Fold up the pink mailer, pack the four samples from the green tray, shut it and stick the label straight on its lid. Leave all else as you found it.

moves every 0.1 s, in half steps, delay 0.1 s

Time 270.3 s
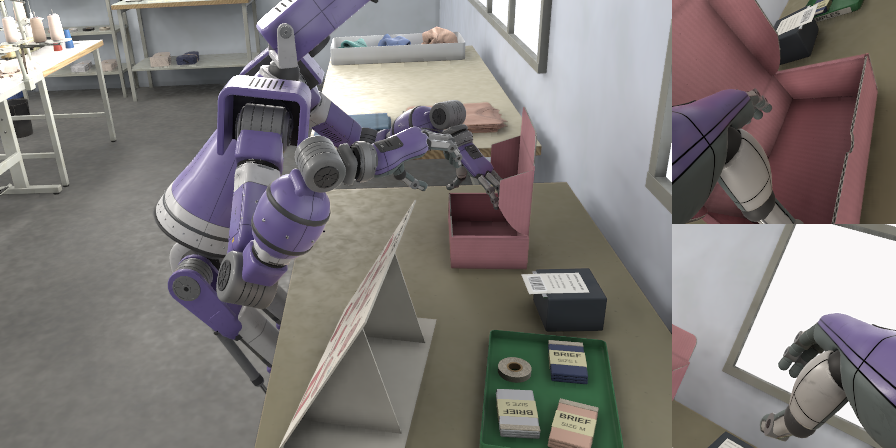C526 R537613525564568536570429509052t515513625i521580625m504580626r487581622e452659518 L574676636501600499441502581096t515536607i521370607m504370609r487369604e512662698

L468474544493474507500
L478480543491470509500
L486484541491468509500
L488484541491466509500
L490484541489468507500
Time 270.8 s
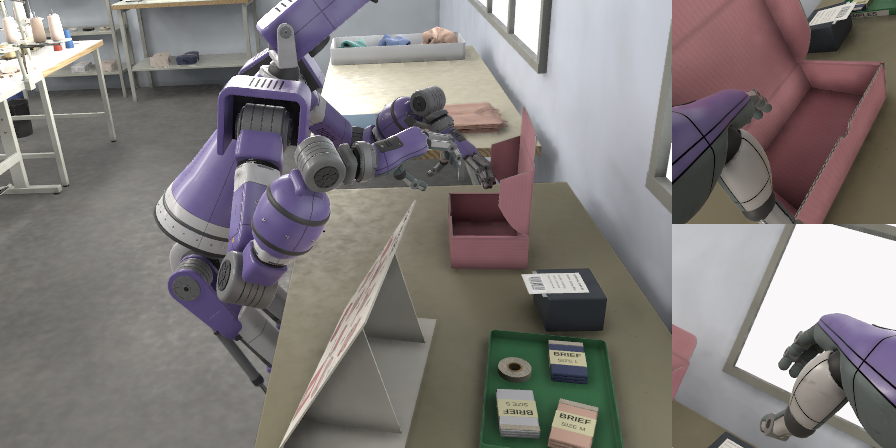C526 R537613525564568536570429509052t515513625i521580625m504580626r487581622e452659518 L567669647496600491422502563096t515536607i521370607m504370609r487369604e505663707

L490486541489466507500
L490486541489466509500
L488486541491468509500
L488484541491466507500
L489484539489466507500
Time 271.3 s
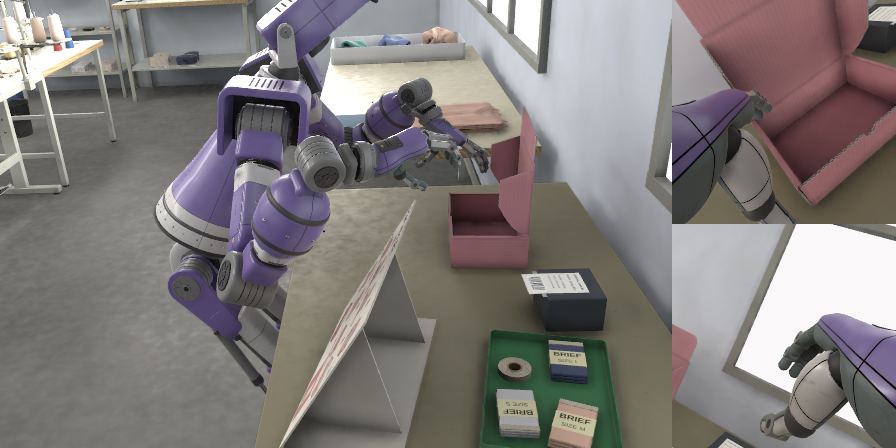C526 R537613525564568536570429509052t515513625i521580625m504580626r487581622e452659518 L564665658494598479406501535096t515536607i521370607m504370609r487369604e498665711

L491486539489466507500
L488486541491468509500
L488484541489468509500e485506504
L488486541489468507500e483504504
L491488535491470507500e486494516
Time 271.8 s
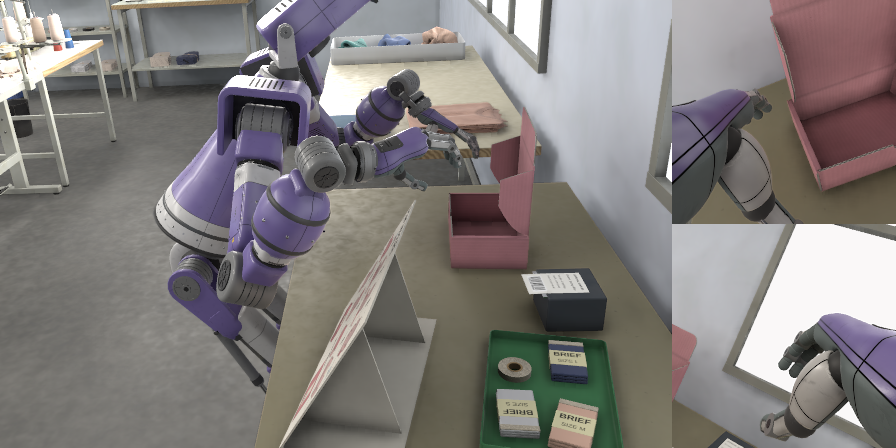C526 R537613525564568536570429509052t515513625i521580625m504580626r487581622e452659518 L561661668496594467400497505096t515536607i521370607m504370609r487369604e493666714

L492488531493474505500e486484528
L493492523495482505500e491488523
L496494514497488504500e494494511
L499498506498494502500
hold
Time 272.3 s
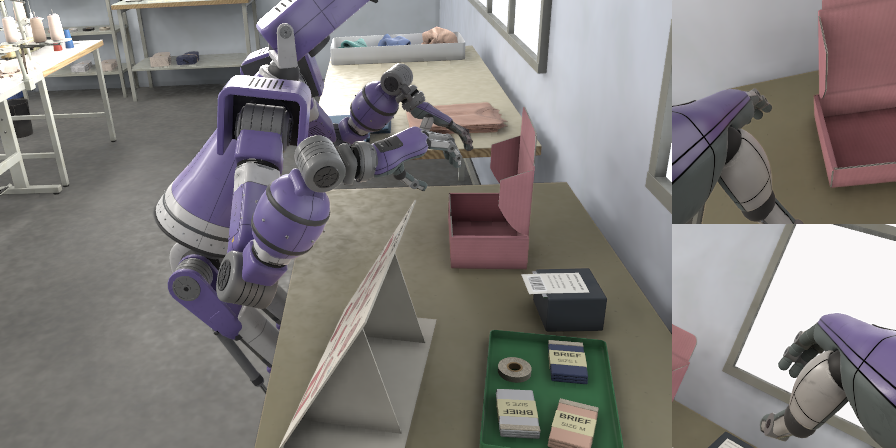C526 R537613525564568536570429509052t515513625i521580625m504580626r487581622e452659518 L560658674499593462401493487096t515536607i521370607m504370609r487369604e490664718

hold
hold
Le498488518
Le491462549
L500498500e486438571
Le486426573
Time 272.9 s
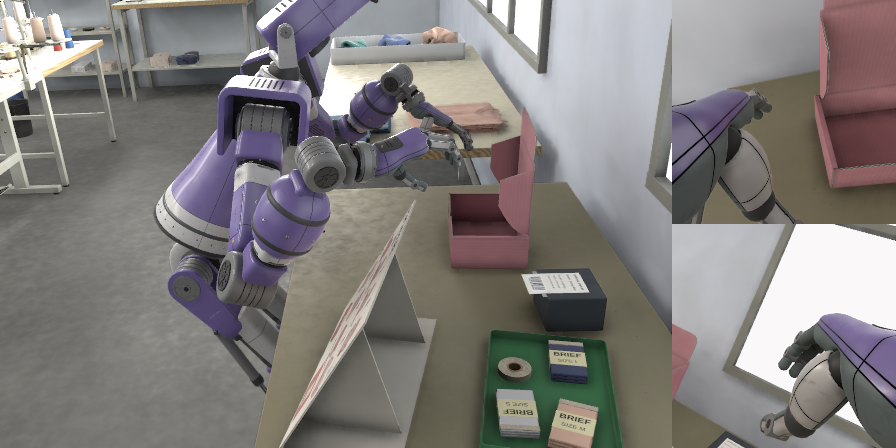C526 R537613525564568536570429509052t515513625i521580625m504580626r487581622e452659518 L560659674498592462401493487096t515536607i521370607m504370609r487369604e489660723

Le487422563
Le488420557
Le491418549
Le495422540
Le498422532
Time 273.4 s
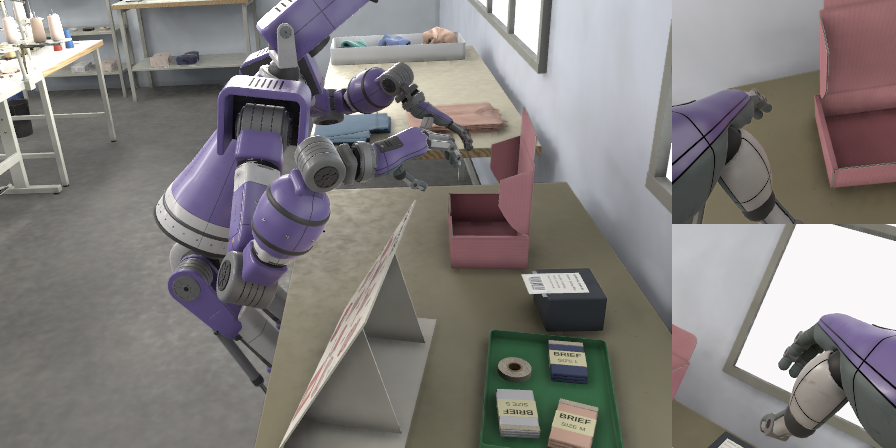C526 R537613525564568536570429509052t515513625i521580625m504580626r487581622e452659518 L560658674498593462401493487096t515536607i521370607m504370609r487369604e486640739

Le497432526
Le498442518
Le500450512
L500500500e501456510
Le501460508
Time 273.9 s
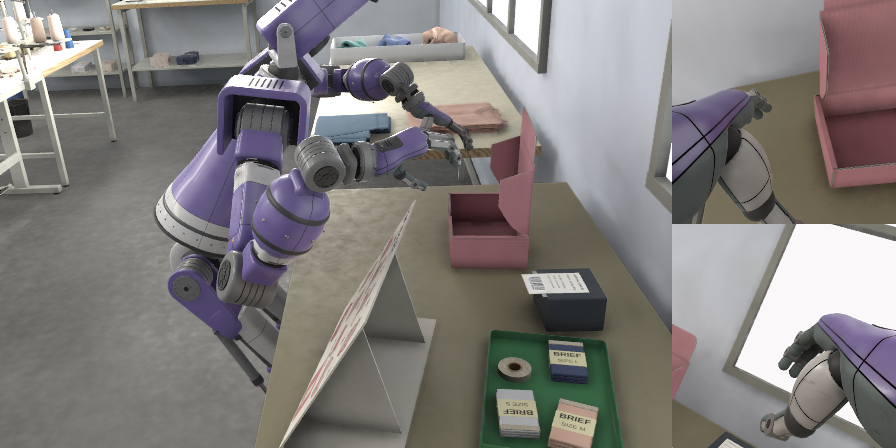C526 R537613525564568536570429509052t515513625i521580625m504580626r487581622e452659518 L560658674498592462401493487096t515536607i521370607m504370609r487369604e486623745

Le501468504
Le502474502
Le502476502
Le502476502
Le502480500
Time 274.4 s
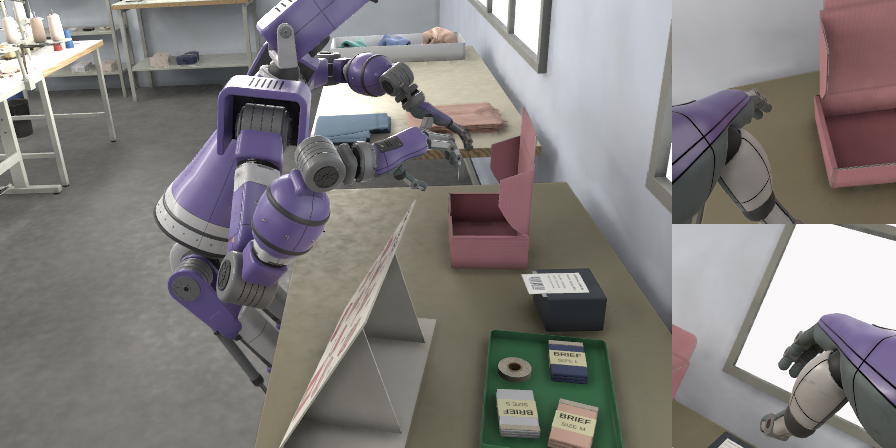C526 R537613525564568536570429509052t515513625i521580625m504580626r487581622e452659518 L560658674499592462401493487096t515536607i521370607m504370609r487369604e486614747

Le502480500
Le502480500
Le502478502
hold
Le502486500
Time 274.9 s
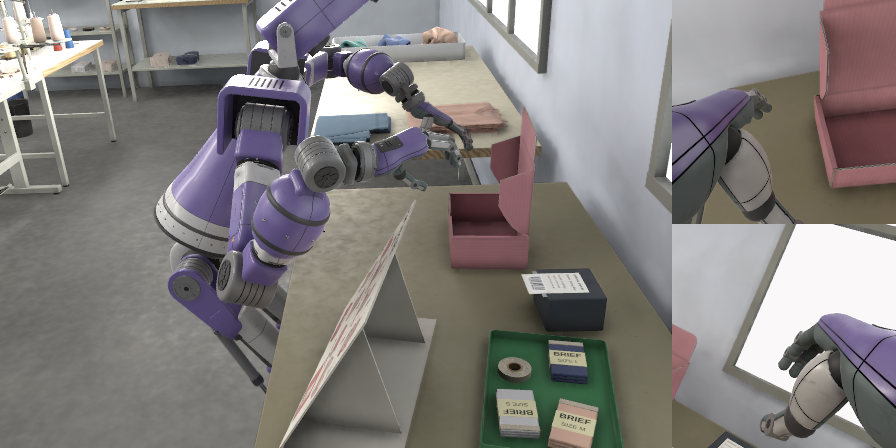C526 R537613525564568536570429509052t515513625i521580625m504580626r487581622e452659518 L560658674499592462401493487096t515536607i521370607m504370609r487369604e486609747

hold
hold
hold
hold
hold
B500497499
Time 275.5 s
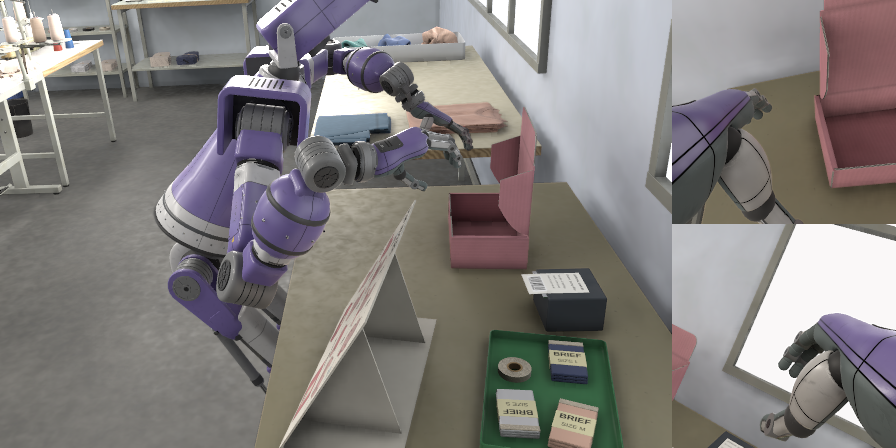C526 R537613525564568536570429509052t515513625i521580625m504580626r487581622e452659518 L560658674498592462401493487096t515536607i521370607m504370609r487369604e487607747

B499493497
B498489495
B497484493
B497480491
B497476490
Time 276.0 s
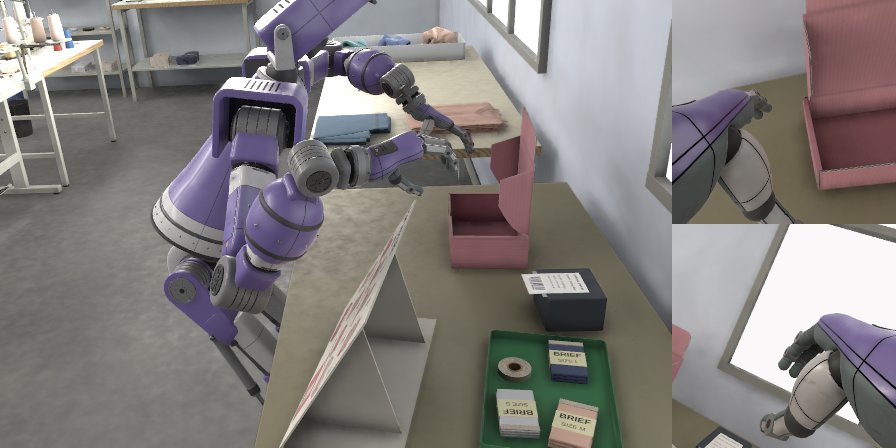C526 R534613519564568535570429508052t515513625i521580625m504580626r487581622e450659514 L559658667498592462401493488096t515536607i521370607m504370609r487369604e487607742

B496473488
B495470487
B495468486
B495466485
B495464484
